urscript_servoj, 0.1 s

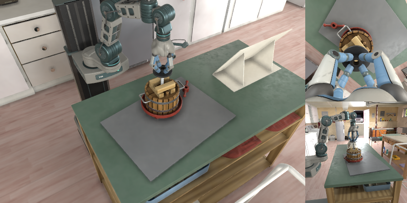R joints -16 -5 11 77 3 93 105, 564 179 1133, 0 0 -100, 7 -100 0, 29, tips 0 -24 156, 24 0 157, 0 24 156, -24 0 157. Torso joints 582. Base. Camera 1322 -326 1832, -60 36 -71, 52 86 -1
servoj([-0.2851, -0.0911, 0.1869, 1.3352, 0.0526, 1.6187, 1.8260])
rq_move(210)
set_thumb([0.000, -0.024, 0.156])
set_index([0.024, 0.000, 0.157])
set_middle([0.000, 0.024, 0.156])
set_ring([-0.024, 0.000, 0.157])
set_torso([0.582])
set_base([0.000, 0.000, 0.0000])

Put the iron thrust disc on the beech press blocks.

servoj([-0.2833, -0.0936, 0.1822, 1.3456, 0.0611, 1.6120, 1.8180])
rq_move(233)
set_thumb([0.000, 0.001, 0.141])
set_index([-0.015, 0.000, 0.129])
set_middle([0.000, -0.016, 0.129])
set_ring([0.017, 0.000, 0.129])
